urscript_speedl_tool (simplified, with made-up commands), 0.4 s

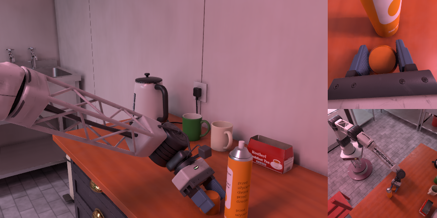R 126 436 666, 62 58 -53, -64 0 -76, 49. Camera 467, 0 28 96, 100 0 0

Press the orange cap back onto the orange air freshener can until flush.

speedl(in_tool([0.023, 0.000, -0.023, 0.00, 0.00, 0.00]), a=5)
rq_move(133)
